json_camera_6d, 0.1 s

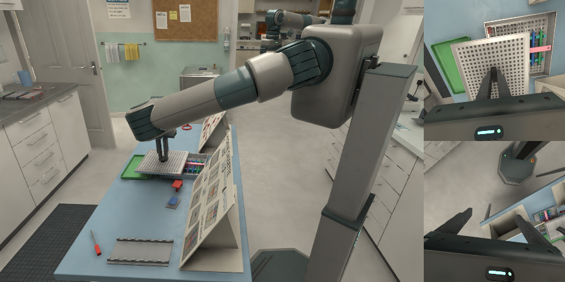R 293 -351 1285, -1 89 46, -67 33 -66, 128. L -225 79 1153, -1 89 46, 99 6 -10, 16. Base. Camera 682, 1 -89 -46
{"right": {"position": [0.293, -0.351, 1.285], "rotation": [0.742, 0.313, -0.592, -0.670, 0.335, -0.662], "gripper": 0.128}, "left": {"position": [-0.225, 0.079, 1.153], "rotation": [0.116, -0.458, 0.881, 0.993, 0.061, -0.099], "gripper": 0.016}, "base": [0.000, 0.000, 0.000]}

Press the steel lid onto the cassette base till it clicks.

{"right": {"position": [0.294, -0.351, 1.284], "rotation": [0.742, 0.313, -0.593, -0.670, 0.334, -0.663], "gripper": 0.128}, "left": {"position": [-0.224, 0.083, 1.156], "rotation": [0.116, -0.456, 0.882, 0.993, 0.062, -0.099], "gripper": 0.000}, "base": [0.000, 0.000, -0.001]}
